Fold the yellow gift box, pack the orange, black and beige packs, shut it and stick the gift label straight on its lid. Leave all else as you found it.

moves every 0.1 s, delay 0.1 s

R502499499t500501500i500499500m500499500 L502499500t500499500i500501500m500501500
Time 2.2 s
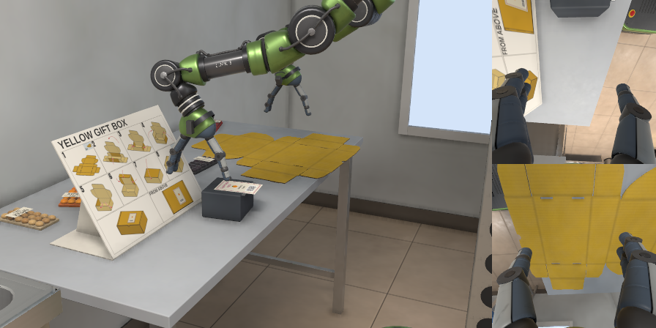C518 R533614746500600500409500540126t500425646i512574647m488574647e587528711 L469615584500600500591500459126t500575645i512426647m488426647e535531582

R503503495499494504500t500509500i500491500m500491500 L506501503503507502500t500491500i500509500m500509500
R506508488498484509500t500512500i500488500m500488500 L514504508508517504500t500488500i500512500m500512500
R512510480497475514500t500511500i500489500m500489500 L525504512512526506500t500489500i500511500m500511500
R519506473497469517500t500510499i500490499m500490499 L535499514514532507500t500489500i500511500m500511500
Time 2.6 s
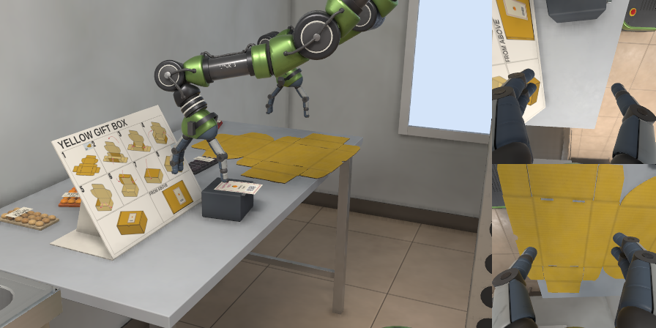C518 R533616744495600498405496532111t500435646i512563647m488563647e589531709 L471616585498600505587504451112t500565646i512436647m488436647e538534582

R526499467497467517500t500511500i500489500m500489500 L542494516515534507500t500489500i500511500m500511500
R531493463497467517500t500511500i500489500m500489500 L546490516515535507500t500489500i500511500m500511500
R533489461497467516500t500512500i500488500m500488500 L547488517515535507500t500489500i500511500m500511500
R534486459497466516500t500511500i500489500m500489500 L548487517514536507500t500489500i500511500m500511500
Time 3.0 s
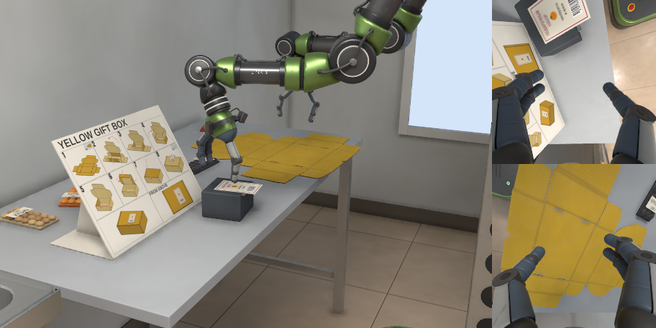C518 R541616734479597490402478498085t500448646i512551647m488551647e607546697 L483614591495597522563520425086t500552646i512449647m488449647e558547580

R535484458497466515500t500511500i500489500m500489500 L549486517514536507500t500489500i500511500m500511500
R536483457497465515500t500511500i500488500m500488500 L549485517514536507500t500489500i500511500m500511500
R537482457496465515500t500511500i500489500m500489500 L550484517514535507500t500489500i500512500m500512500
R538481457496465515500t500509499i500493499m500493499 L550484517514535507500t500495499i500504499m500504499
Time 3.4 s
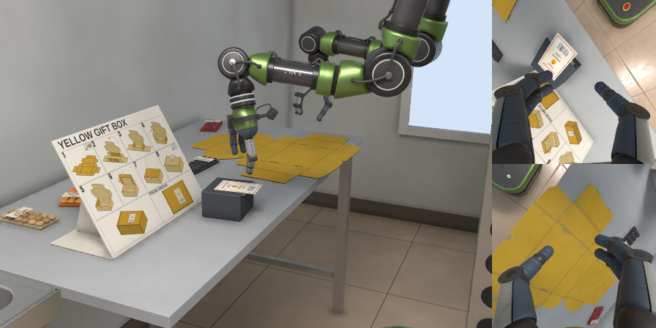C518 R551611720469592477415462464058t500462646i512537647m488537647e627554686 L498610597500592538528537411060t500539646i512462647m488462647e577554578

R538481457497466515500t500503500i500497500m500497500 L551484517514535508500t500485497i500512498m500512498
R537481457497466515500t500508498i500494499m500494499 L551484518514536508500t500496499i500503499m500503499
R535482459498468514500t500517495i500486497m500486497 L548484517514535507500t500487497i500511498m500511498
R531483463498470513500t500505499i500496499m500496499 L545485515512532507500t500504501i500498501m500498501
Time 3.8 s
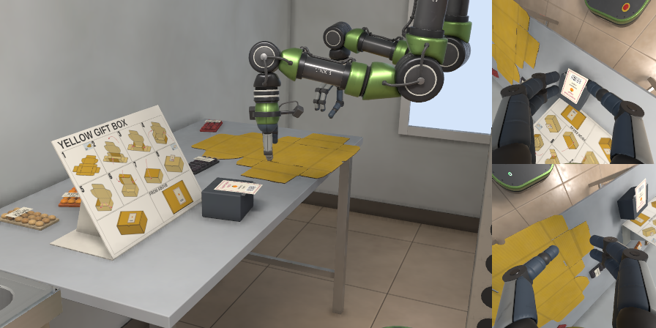C518 R563605706466586461441448438042t500471645i512530646m488530646e644556676 L515605603510586550490551414040t500528644i512471646m488471646e594556576

R524488473499478509500t500494502i500504501m500504501 L534489511510524505500
R514493484499487506500 L521493507506515503500
hold
R502499497499498501500
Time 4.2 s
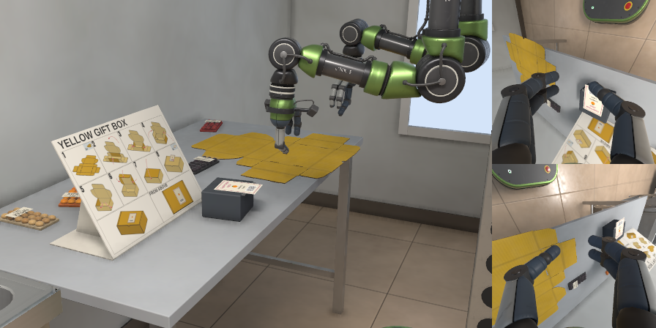C518 R570601698468582452462443427043t500469645i512530646m488530646e655556670 L525601606518582555466557426045t500531645i512470647m488470647e604556574

hold
L501500499
hold
hold
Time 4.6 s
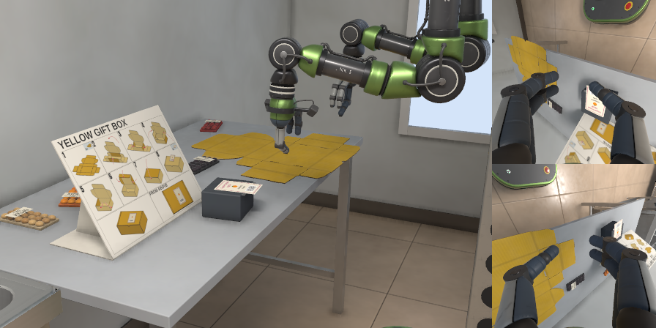C518 R570601698468581452463442427045t500468646i512531647m488531647e656555669 L525601607519582555465558426046t500532645i512469647m488469647e605556574

L502499499
R502499499 L502499499
L502499499
hold
R502499500
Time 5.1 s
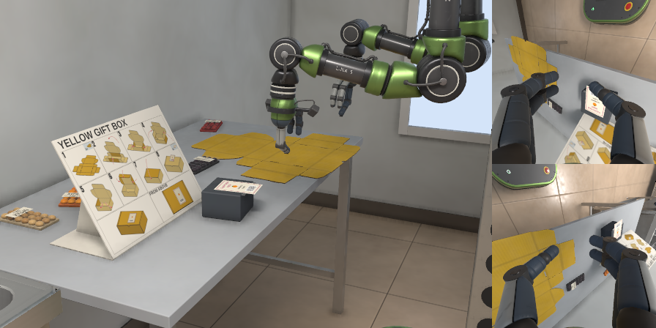C518 R570601698468581452463442428045t500468646i512531647m488531647e656555669 L525601606519581555465558426046t500532645i512469647m488469647e605556574

hold
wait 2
B500499500
B501494500
B503485499
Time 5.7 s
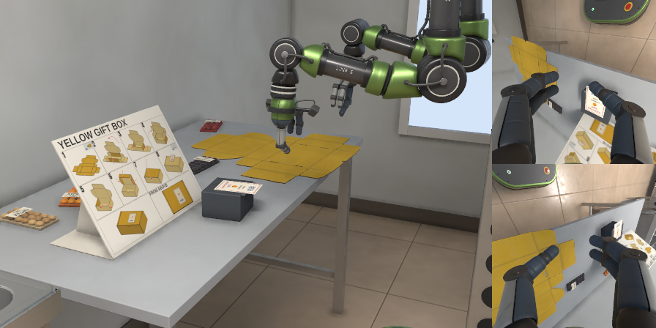C518 R570601698468581452463442428045t500468646i512531647m488531647e656555669 L526601607519581555465558426046t500532645i512469647m488469647e605556574

B506474498
B508463497
R502501505 B509454496
B510447495
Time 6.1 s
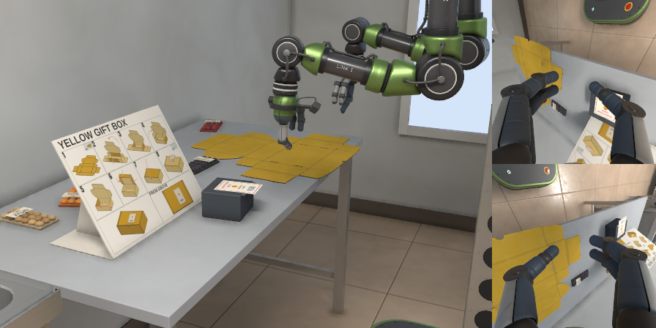C518 R573601707468582452462443427045t500468646i512531647m488531647e658555679 L527601616519581555465558427046t500532645i512469647m488469647e607556584

B511442495
B512438495
B513435495
B513435495
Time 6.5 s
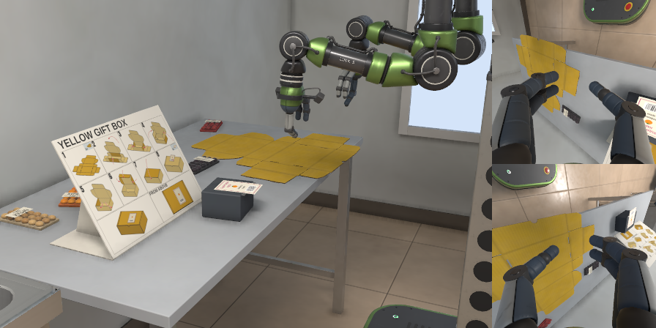C518 R581601736467581452461442428045t500468646i512531647m488531647e665555703 L534601646520581554464558427046t500532645i512469647m488469647e612556609

B513436495
B512438495
B512442495
B510449496
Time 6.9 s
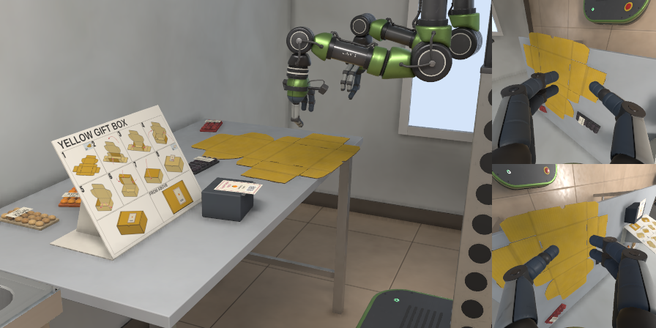C518 R589601765466581453460442429045t500468646i512531647m488531647e672555730 L541601675521582554462558427046t500532645i512469647m488469647e618556636

B509457497
B507466497
B505476498
B503486499
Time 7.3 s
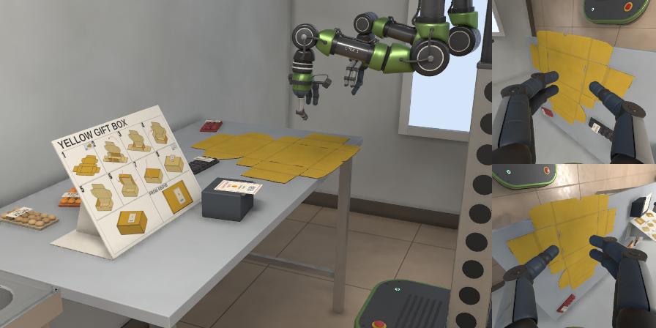C518 R594601783466581453459442430045t500468646i512531647m488531647e678555748 L545601694522582553462557428046t500532645i512469647m488469647e623556656

hold
hold
hold
hold
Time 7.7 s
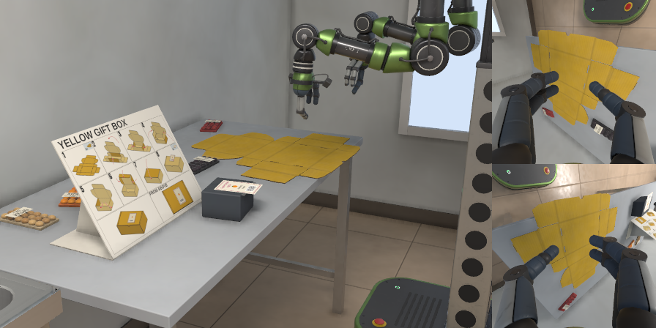C518 R595601784466581453459442429045t500468646i512531647m488531647e679555752 L545601695522581554462558428046t500532645i512469647m488469647e624556659

hold
hold
R502501501 L502500501
R501505500e500505500 L501505500e500506500
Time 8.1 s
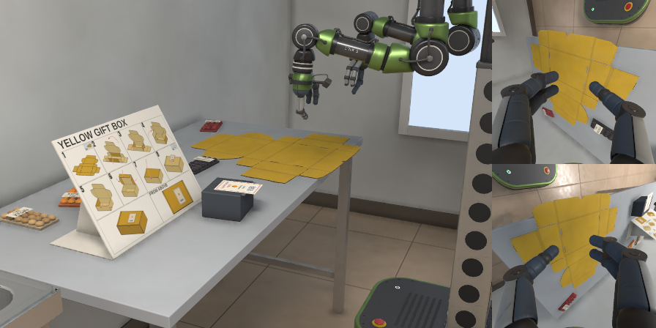C518 R594601784466581453459442429045t500468646i512531647m488531647e679555752 L545601695522581554462558428046t500532645i512469647m488469647e624556659

R501512499e500513500 L501512499e500513500
R501521498e500521500 L501521498e500521500
R501529499e500526500 L501529499e500526500
R501533500e500528500 L501533500e501528500
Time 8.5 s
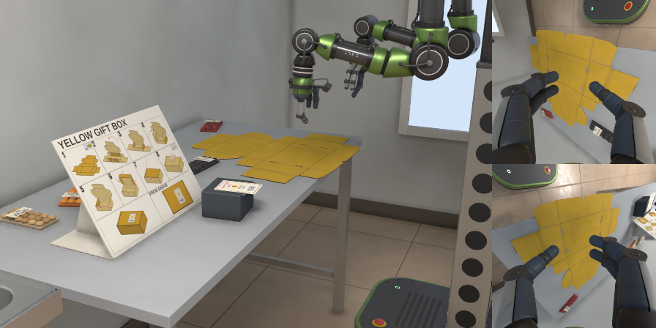C518 R595606784466581453459442429045t500468646i512531647m488531647e679558752 L546605695522581554462558428046t500532645i512469647m488469647e624559659

R501532500e500528500 L501532500e500529500
R501529500e500528500 L501529500e500528500
R501527499e500528500 L501527499e500528500
R501528499e500528500 L501528499e500528500
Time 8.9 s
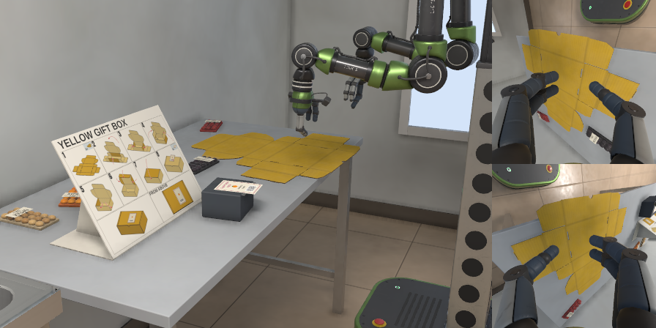C518 R595616784466581453459442429045t500468646i512531647m488531647e679567752 L546616695522581554462558428046t500532645i512469647m488469647e624568659

R501527499e500528500 L501527499e500528500
R501527500e500528500 L501527500e500528500
R501527500e500528500 L501527500e500528500
R501527500e500528500 L501527500e500528500
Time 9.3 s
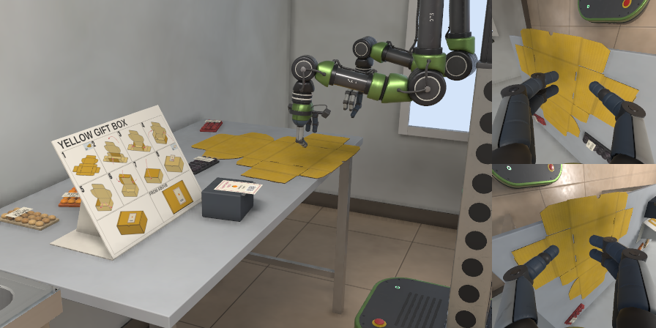C518 R595625784466581453459442429045t500468646i512531647m488531647e679576752 L546625695522581554462558428046t500532645i512469647m488469647e624577659

R501523500e500528500 L501523500e499528500
R501516499e499524500 L501516500e499523500
hold
hold
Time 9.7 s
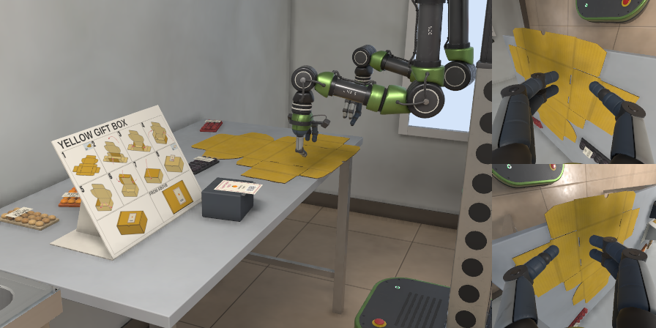C518 R595632784466581453459442429045t500468646i512531647m488531647e679585752 L546632695522581554462558428046t500532645i512469647m488469647e624586659

hold
L501500499
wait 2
R499511500 L499511500
R498523500 L497523500
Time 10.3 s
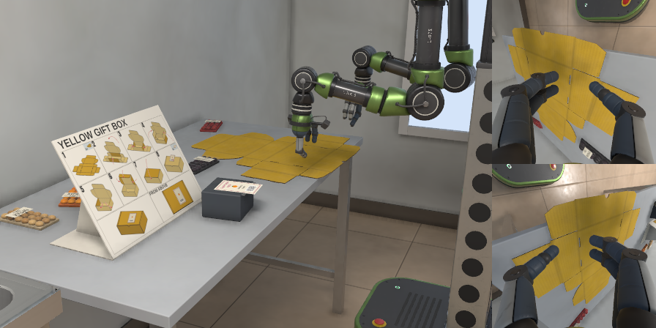C518 R595632784466581453459442429045t500468646i512531647m488531647e679586752 L546632695522581554462558428046t500532645i512469647m488469647e624587659

R496534499 L495534501
R496538499 L495538501
R496534498 L497535501
R498528497 L500528502
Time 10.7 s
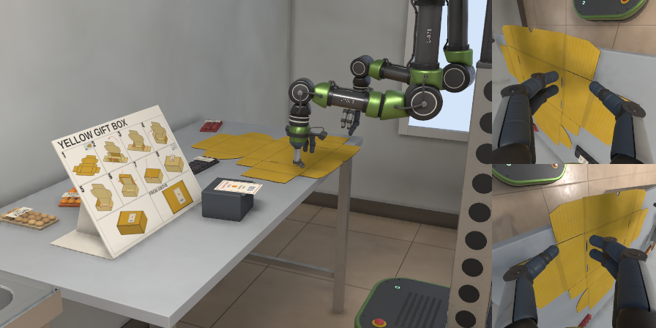C518 R593642784466581453459442429045t500468646i512531647m488531647e678587752 L544642696522581554462558428046t500532645i512469647m488469647e623587659

R498523496 L502523503
R499520495 L504520504
R499515496 L503515503
hold
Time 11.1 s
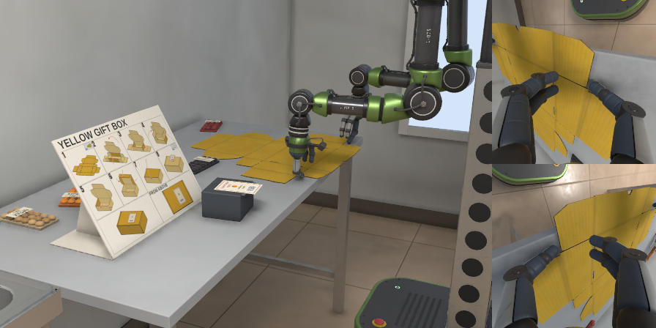C518 R592650783466581453459442429043t500470645i512531647m488531647e678587753 L544650697522581554462558428044t500530645i512469647m488469647e622587659

Rt500496501 Lt500503501
Rt500494501 L502504502t500505502
Rt500493501 Lt500506502
Rt500491502 Lt500508502
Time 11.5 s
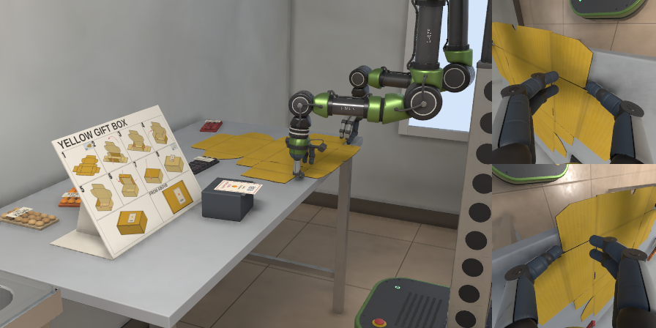C518 R592650783466582454459443429040t500473644i512531647m488531647e678587753 L544650697521582553461557428041t500527644i512469647m488469647e622587659

R499503497t500490502 Lt500509502
R498502495t500489503 L504502504t500510503
R496501492t500488503 L505501507t500511503
R495501489t500488503 L507502510t500511503
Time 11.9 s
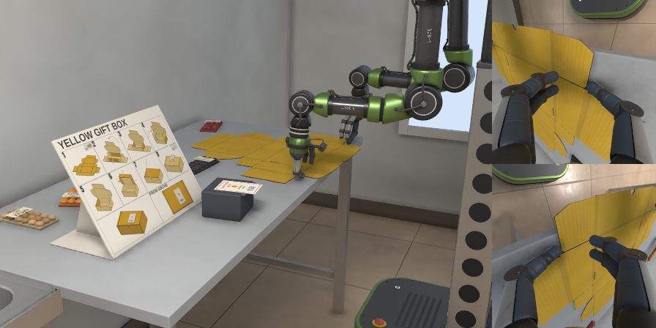C518 R592650783466582454459443429042t500472644i512531647m488531647e678587753 L544650697521582553461557427042t500529645i512469647m488469647e622587659

R494502487t500488502 L508503512t500511502
R495501489 L507501510
R496499491 L506498508
R498495493 L505495506
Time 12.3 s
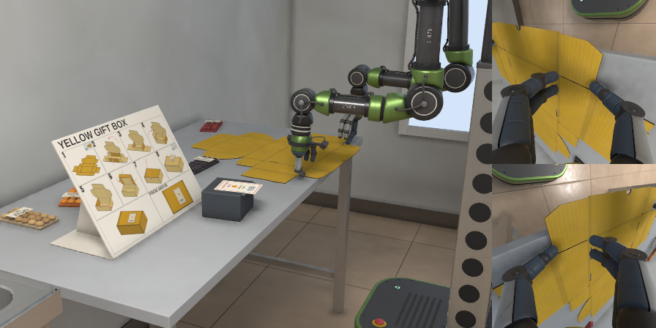C518 R591649780466582454459443428047t500466645i512531647m488531647e678587754 L546649700521582553461556427047t500533646i512469647m488469647e623587659

R499492495 L504492504
R499487495t500497501 L504488503t500503500
R499483495t500500501 L503483503t500499500
R498478494t500505500 L504477505t500496499
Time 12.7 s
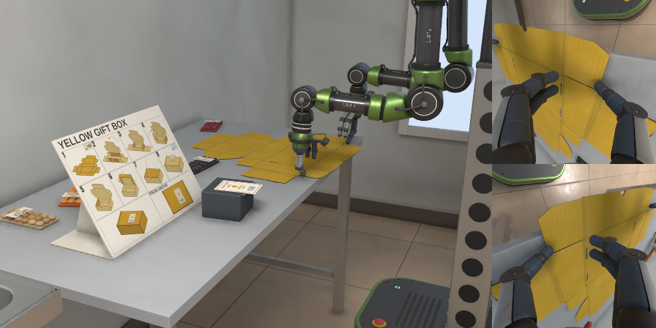C518 R590646779466582454459443429054t500459647i512531647m488531647e679587754 L547647701521582553462557428054t500540647i512469647m488469647e624587659

R496475491t500508499 L506475508t500493499
R493474486t500510498 L509474514t500491499
R490475481t500512498 L512475519t500489499
R487478475t500513498 L515478524t500487498
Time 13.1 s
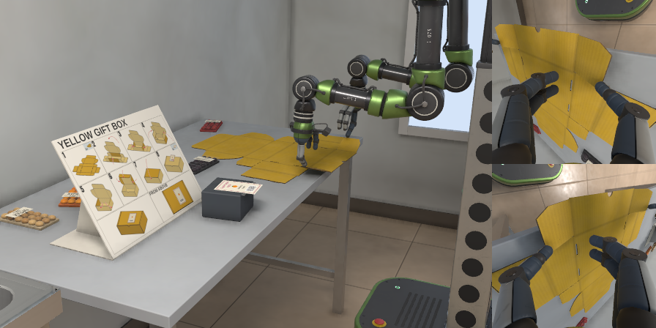C518 R589639776466582454459443429055t500458646i512531647m488531647e679587754 L548639703521582553461556427055t500542646i512469647m488469647e624587658

R484482471t500515498 L517482528t500485498
R482488467t500517498 L519489532502501499500t500484498
R481496464t500515499 L521496535t500486499
R480502464t500506501 L521502536t500495501
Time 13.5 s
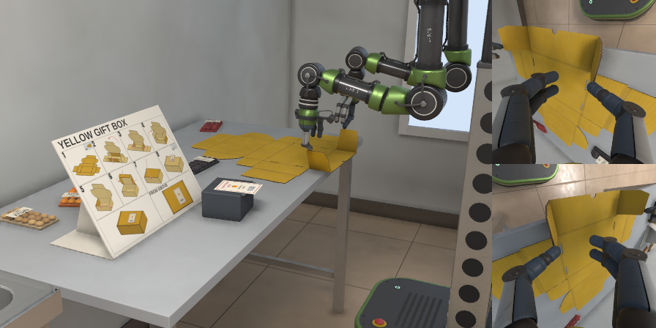C518 R584631769466583455459444428038t500476642i512531647m488531647e677587756 L552631711520583552460555427038t500524643i512469647m488469647e624587658

R481505465t500497503 L520505535t500503503
R482509466t500491504 L519510533t500508504
R484515468t500488504 L518515530t500512504
R486521473t500486503 L516521526t500514503
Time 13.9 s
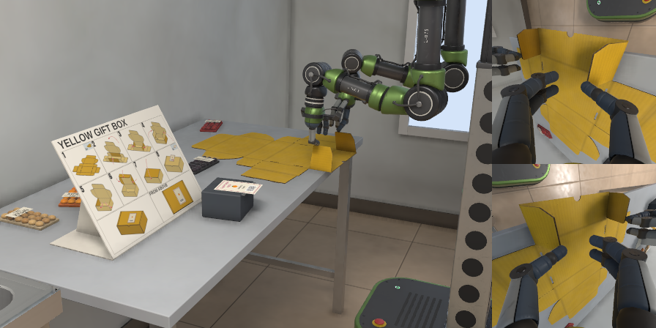C518 R578633758466582454459443429033t500481643i512531647m488531647e675587758 L558633722521582553461557428033t500519643i512469647m488469647e624587657

R489526478t500484503 L513526521t500516503
R493530485t500482503 L509529514t500518503
R495529491t500489501 L505529509t500512501
R499525495t500494500 L503525504t500507500
